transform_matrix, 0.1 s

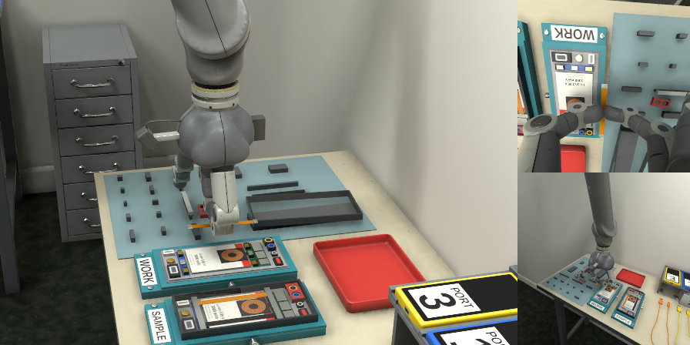R 493 -281 42, 0 0 -100, 18 98 0, 0, tips 0 -12 158, 30 122 159, 0 9 160, -30 121 161. Base. Camera 130 -1182 590, 38 81 -44, 91 -42 1
matrix: -0.984 0.181 0.003 0.493 0.181 0.984 -0.001 -0.281 -0.003 0.000 -1.000 0.042; gripper: 0.000; thumb: 0.000 -0.012 0.158; index: 0.030 0.122 0.159; middle: 0.000 0.009 0.160; ring: -0.030 0.121 0.161
base: 0.000 0.000 0.000

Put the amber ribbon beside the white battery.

matrix: -0.983 0.183 0.000 0.476 0.183 0.983 -0.002 -0.297 0.000 -0.002 -1.000 0.036; thumb: 0.000 -0.011 0.157; index: 0.030 0.122 0.160; middle: 0.000 0.008 0.159
